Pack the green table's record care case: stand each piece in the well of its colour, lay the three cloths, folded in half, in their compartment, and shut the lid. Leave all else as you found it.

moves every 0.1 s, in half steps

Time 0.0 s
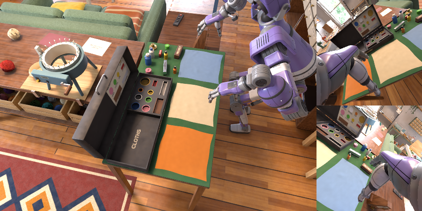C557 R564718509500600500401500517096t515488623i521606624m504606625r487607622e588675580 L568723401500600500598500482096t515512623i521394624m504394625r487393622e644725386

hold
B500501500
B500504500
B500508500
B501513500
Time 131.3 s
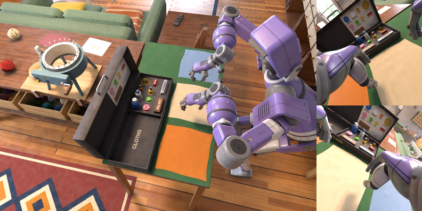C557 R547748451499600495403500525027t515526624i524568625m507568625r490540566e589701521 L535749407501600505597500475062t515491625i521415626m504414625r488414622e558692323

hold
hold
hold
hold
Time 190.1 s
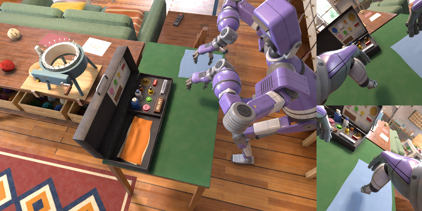C557 R555748485499600496403500526062t515508625i521585625m504585625r488586622e599699554 L544748442500600504597501474062t515492624i521415625m504414625r487414622e568689358

B500462500
B500462500
B500462500
B500463500
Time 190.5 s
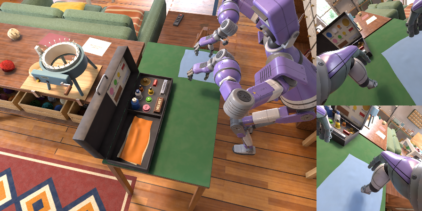C557 R558748501499600496403500526062t515508625i521585625m504585625r488586622e602699570 L547748457500600504597501474062t515492624i521415625m504414625r487414622e571689373

B500464500
B500467500
B500470500
B500474500
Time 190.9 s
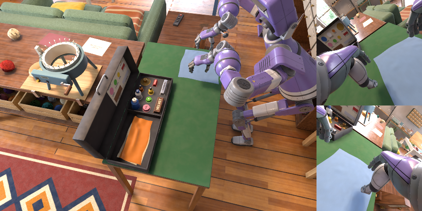C557 R561748515499600496403500526062t515508625i521585625m504585625r488586622e605699584 L549748471500600504597501474062t515492624i521415625m504414625r487414622e574689387

B500479500
B500483500
B500487500
B500492500
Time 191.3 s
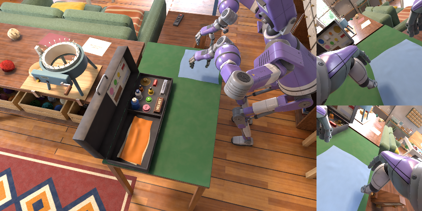C557 R562748522499600496403500526062t515508625i521585625m504585625r488586622e606699592 L550748479500600504597501474062t515492624i521415625m504414625r487414622e575689395

hold
hold
hold
hold
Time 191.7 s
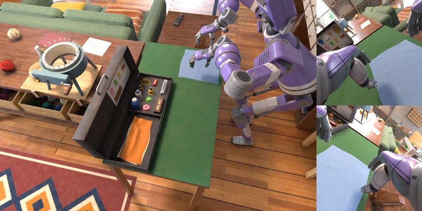C557 R562748523499600496403500526062t515508625i521585625m504585625r488586622e606699592 L551748479500600504597501474062t515492624i521415625m504414625r487414622e575689395

hold
R500514500 L500514500
R500528500 L500528500
R500542500 L502542501
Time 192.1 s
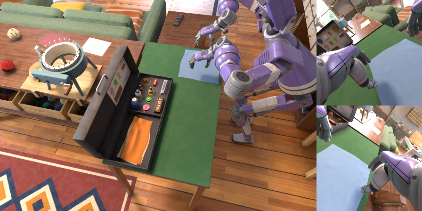C557 R562751523499600496403500526062t515508625i521585625m504585625r488586622e606701592 L551751479500600504597501474062t515492624i521415625m504414625r487414622e575690396

R500548500 L501548503
R500550500 L500550500
R502550501 L500550500
R502546501 L500546500
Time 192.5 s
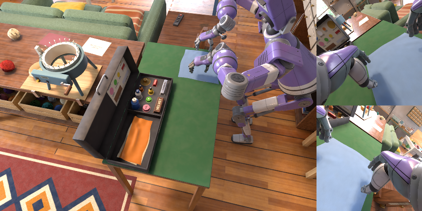C557 R562761523499600496403500526062t515508625i521585625m504585625r488586622e605707592 L551761479500600504597501474062t515492624i521415625m504414625r487414622e573695397

R500542500 L502542501e489528504
R500536500 L502534501e495528502
R500528500 L500528500
R500520500 L499520502
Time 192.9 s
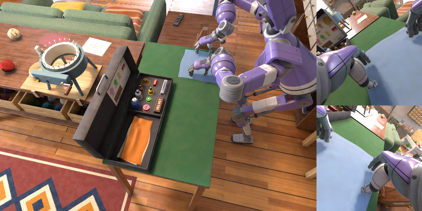C557 R563769523499600496403500526062t515508625i521585625m504585625r488586622e605711592 L551768480500600504597501474062t515492624i521414625m504414625r487414622e571700398

R500516500 L500516500
R499510502 L500508500
hold
hold
